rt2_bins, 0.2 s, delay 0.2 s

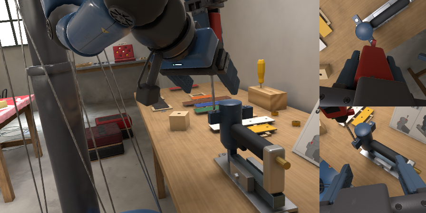R 465 -389 242, 31 71 -64, 92 -40 1, 79. L 470 -251 307, 11 -5 -99, -39 -92 0, 46. Base. Camera 483 -848 328, -23 94 -25, 97 21 -11

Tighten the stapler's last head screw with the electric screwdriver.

0 128 128 128 128 128 128 39 128 128 127 128 128 128 156 128 128 128
